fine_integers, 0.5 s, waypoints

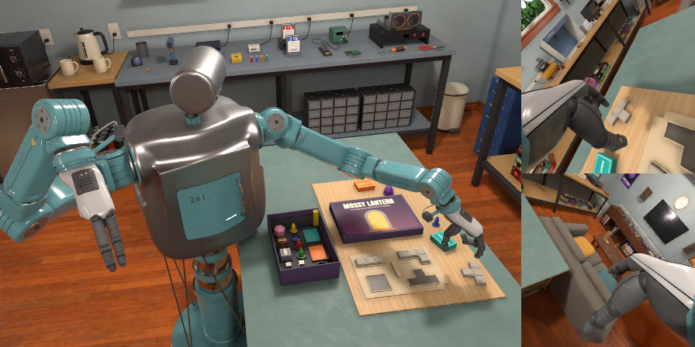R 489 -287 474, 0 0 -100, 100 0 0, 96, tips 15 -12 123, 21 106 124, 4 106 125. L 559 581 86, 1 0 -100, -79 -61 0, 45, tips 15 -6 124, 15 -88 125, 6 -43 74. Base. Camera 1099 -266 958, -76 34 -56, 44 89 -6
48896,-28668,47431,22200,22228,3,9600,1501,-1202,12307,2122,10563,12425,404,10632,12533,55938,58139,8565,-28223,13797,-145,4483,1509,-561,12395,1547,-8755,12509,605,-4333,7374,0,0,0

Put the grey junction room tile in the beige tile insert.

48907,-28678,47418,22204,22236,7,9600,1500,-1198,12309,2123,10560,12426,403,10630,12534,59029,60170,7757,-29941,9474,-53,4476,1505,-572,12396,1549,-8775,12509,604,-4314,7399,-8,1,0
